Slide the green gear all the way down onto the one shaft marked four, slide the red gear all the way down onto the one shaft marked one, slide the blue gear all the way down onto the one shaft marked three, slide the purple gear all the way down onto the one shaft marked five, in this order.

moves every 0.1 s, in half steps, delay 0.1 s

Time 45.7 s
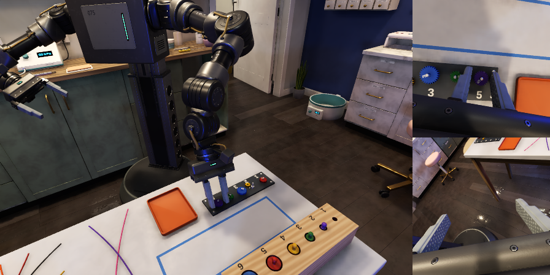C532 R367573427584553488471525408110e270550482 L503621354517590461408500461031e520527426

L501468502
L497444505500502500500
L495430512500508500540e523454512
L494420519500514500540e532454521
L492424526500516500540e536460526
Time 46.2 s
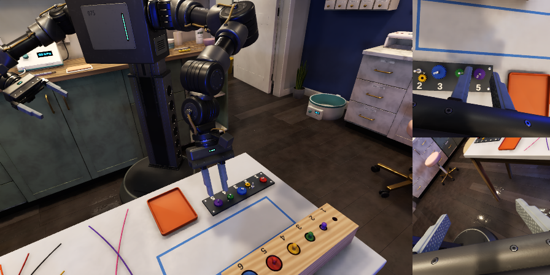C532 R367574427584553488471525408110e270550482 L503609355515590460407500464036e523521428

L492436526500516500540e531470526
L495456523500514500530e524478522
L496474514500510500500
L496486508502506499500
hold
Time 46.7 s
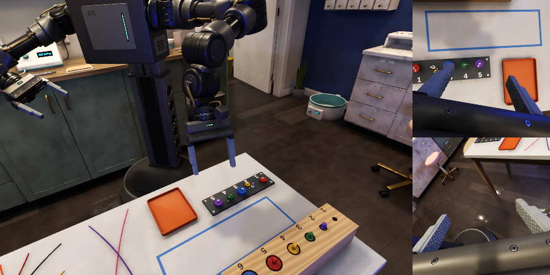C532 R367573427584553488471525408110e270550482 L501596361511590458403500476088e531513434

hold
hold
hold
hold
hold
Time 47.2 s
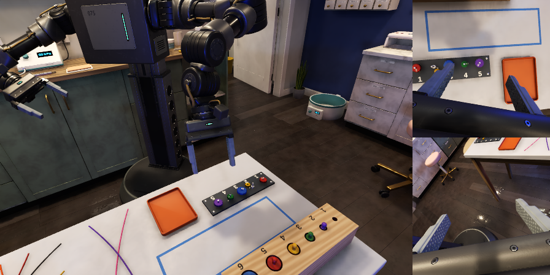C532 R367573427584553488471525408110e270550482 L501596361511590459403500476088e530513434

hold
hold
hold
hold
hold
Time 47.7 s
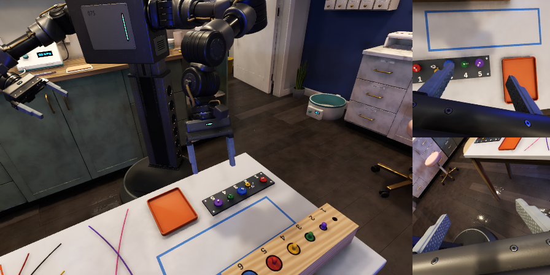C532 R367573427584553488471525408110e270550482 L501596361511590459403500476088e530513434

done
